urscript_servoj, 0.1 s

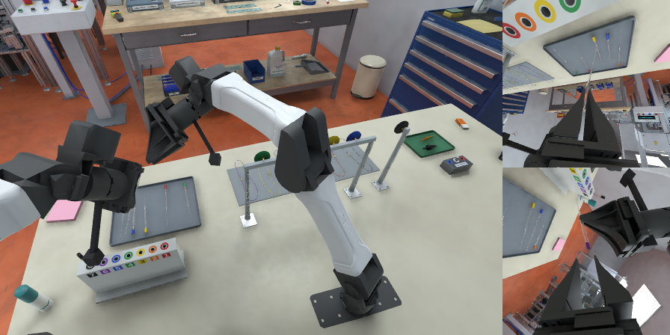R joints 32 42 45 58 29 4, 393 90 225, -24 89 -39, -64 16 75, 28. L joints 34 -19 116 44 100 1, 326 155 165, 60 -20 -78, 45 88 13, 6. Camera -82 -20 647, 68 -17 -72, -24 -97 0
servoj([0.5643, 0.7339, 0.7774, 1.0159, 0.4991, 0.0675]) # right
rq_move(161) # right
servoj([0.5910, -0.3230, 2.0262, 0.7742, 1.7406, 0.0128]) # left
rq_move(233) # left

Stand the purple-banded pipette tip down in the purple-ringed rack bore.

servoj([0.5835, 0.7301, 0.7821, 1.0132, 0.5324, 0.0681]) # right
rq_move(162) # right
rq_move(239) # left
